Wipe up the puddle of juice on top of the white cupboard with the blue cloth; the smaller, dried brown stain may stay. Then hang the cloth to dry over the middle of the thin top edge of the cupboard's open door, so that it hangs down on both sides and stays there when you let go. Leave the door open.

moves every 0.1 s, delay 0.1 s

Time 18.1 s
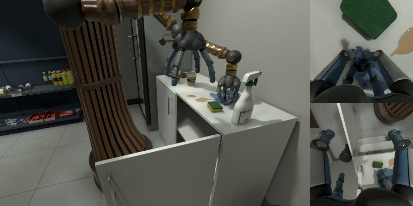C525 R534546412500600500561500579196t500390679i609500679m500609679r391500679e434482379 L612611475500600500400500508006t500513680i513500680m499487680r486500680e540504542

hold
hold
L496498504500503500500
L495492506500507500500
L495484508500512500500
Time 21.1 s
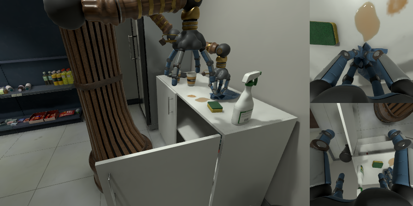C525 R534546412500600500561500579196t500390679i609500679m500609679r391500679e434482379 L602604492500600500425500567005t500512679i513500680m500488680r487500679e534511569

L479515500500511500500
L478511501500509500500
L479505502
L480502502500501500500
L480500502
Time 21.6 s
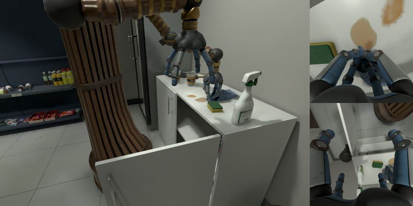C525 R534546412500600500561500579196t500390679i609500679m500609679r391500679e435482379 L592610492500600500435500576005t500512679i513500680m500488680r487500679e529515572

L480499502
L479499501
L480499502
L480499502e493504504
L480499502
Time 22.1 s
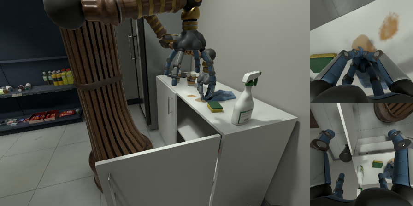C525 R534546412500600500561500579196t500390679i609500679m500609679r391500679e435482379 L581610493500600500435500576005t500512679i513500680m500488680r487500679e521520576

L480499502
L480500502
L480500502
L480499502
L480499501
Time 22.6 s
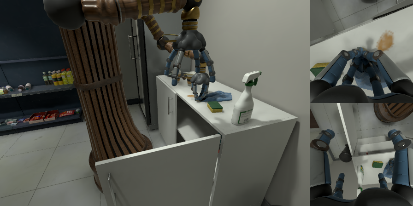C525 R534546412500600500561500579196t500390679i609500679m500609679r391500679e435482379 L571610494500600500435500576005t500512679i513500680m500488680r487500679e514524580

L480499501
R498499500 L480499501
R494499497 L480498500e494502502
R489499492 L480498500
R480500484 L481497500
